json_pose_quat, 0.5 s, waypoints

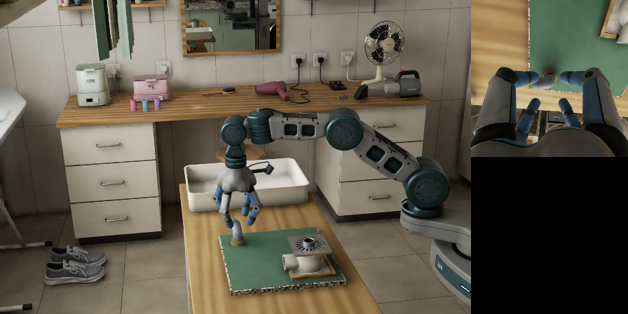R 650 -307 920, 0 0 -100, 73 69 0, 62, tips 0 -40 158, 40 0 158, 0 40 157, -40 0 158. Base. Camera 1031 1135 1675, -24 -90 -36, -96 26 -3
{"arm": {"position": [0.650, -0.307, 0.920], "rotation": [0.001, -0.397, -0.918, 0.001], "gripper": 0.062, "thumb": [0.000, -0.040, 0.158], "index": [0.040, 0.000, 0.158], "middle": [0.000, 0.040, 0.157], "ring": [-0.040, 0.000, 0.158]}, "base": [0.000, 0.000, 0.000]}

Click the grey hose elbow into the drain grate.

{"arm": {"position": [0.650, -0.306, 0.886], "thumb": [0.000, -0.041, 0.158], "ring": [-0.041, 0.000, 0.158]}, "base": [0.001, 0.000, -0.001]}
